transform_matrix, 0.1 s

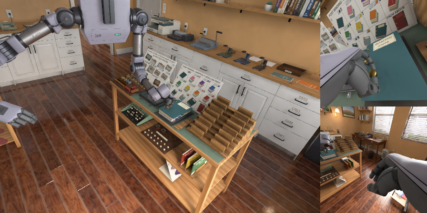R 420 -479 307, -19 49 -85, 81 57 15, 14, tips 15 32 125, 22 62 125, 5 61 126, -11 40 66, -27 37 60. L 315 355 68, 0 0 -100, 52 -86 0, 8, tips 16 -29 108, 22 -60 110, 5 -45 63, -12 -43 56, -28 -40 51. Base. Camera 1247 -357 867, -68 46 -56, 51 86 8
right matrix: -0.554 0.811 -0.187 0.420 0.661 0.566 0.493 -0.479 0.505 0.149 -0.850 0.307; gripper: 0.014; thumb: 0.015 0.032 0.125; index: 0.022 0.062 0.125; middle: 0.005 0.061 0.126; ring: -0.011 0.040 0.066; little: -0.027 0.037 0.060
left matrix: 0.857 0.516 -0.004 0.315 0.516 -0.857 -0.004 0.355 -0.006 0.001 -1.000 0.068; gripper: 0.008; thumb: 0.016 -0.029 0.108; index: 0.022 -0.060 0.110; middle: 0.005 -0.045 0.063; ring: -0.012 -0.043 0.056; little: -0.028 -0.040 0.051
base: 0.000 0.000 0.000

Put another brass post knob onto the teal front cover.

right matrix: -0.554 0.811 -0.188 0.420 0.661 0.566 0.493 -0.479 0.506 0.149 -0.850 0.307; index: 0.022 0.062 0.126; ring: -0.012 0.040 0.066
left matrix: 0.857 0.515 -0.003 0.321 0.515 -0.857 -0.004 0.359 -0.004 0.002 -1.000 0.060; gripper: 0.000; thumb: 0.017 -0.034 0.107; index: 0.021 -0.055 0.107; middle: 0.005 -0.045 0.064; ring: -0.012 -0.042 0.057; little: -0.028 -0.039 0.052
